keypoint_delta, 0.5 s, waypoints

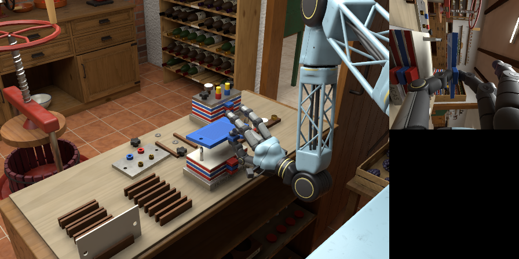R 118 634 1013, -68 -6 73, 4 -100 -4, 4, tips 0 -14 174, 30 95 176, 0 13 178, -30 94 176. Base. Camera 810, 0 51 86, 100 1 0

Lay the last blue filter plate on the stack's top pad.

R500526501501492499501501499t500533481i500500500m500446457r500500500 B500500500
